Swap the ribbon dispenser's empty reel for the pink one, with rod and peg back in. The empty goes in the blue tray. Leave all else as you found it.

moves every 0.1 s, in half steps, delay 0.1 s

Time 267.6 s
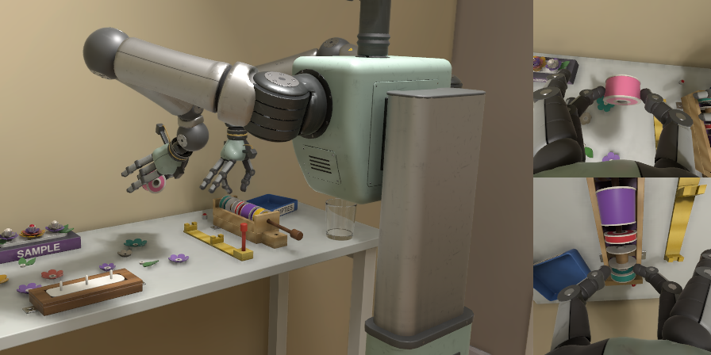C512 R479610707500600500422500437032t500474645i523603629m500524647r477603629e548512685 L427595663449560562578500563049t500535645i523422645m500468646r477422645e424509566

R504504501
R506510499
R506520499
R504530498
R503536500
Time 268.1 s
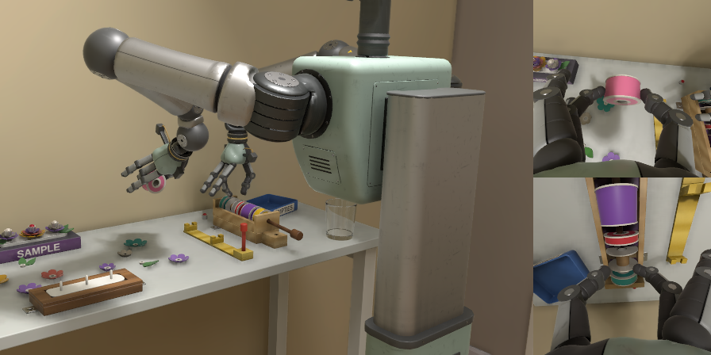C512 R479615708500600500422500437032t500474645i523603629m500524647r477603629e547515685 L427595663449560562578500563049t500535645i523422645m500468646r477422645e424509567

R503536500
R504532498
R504524498
R504516498t500504500m500497500
R501508498t500506500m500495500
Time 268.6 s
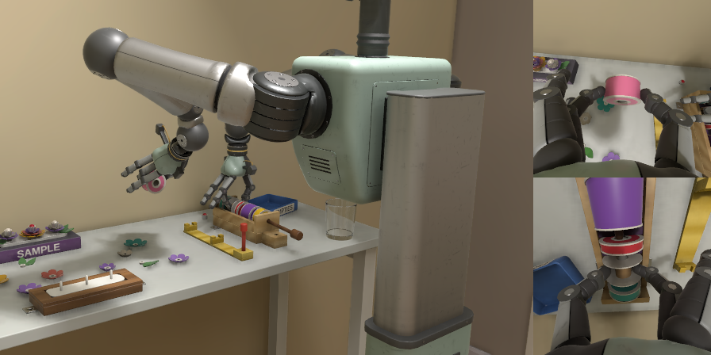C512 R479623708500600500422500437031t500475645i523603629m500523647r477603629e546520686 L427595663450560562578500563049t500535645i523422645m500468646r477422645e424509567

Rm500495500
R504500498t500506500m500495500
Rt500506500m500495500
Rt500502499m500498499
Rt500505498i500498502m500491497r500498502
